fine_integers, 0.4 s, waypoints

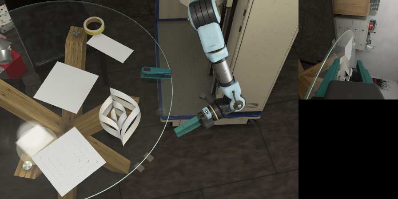R 825 -263 842, 38 -89 -25, 12 -22 97, 36. Camera 1550 -396 2256, -53 2 -85, 4 100 0
82468,-26275,84205,17941,3866,2655,3601

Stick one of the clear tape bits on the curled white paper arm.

85709,-30910,81083,19169,1945,3490,3601
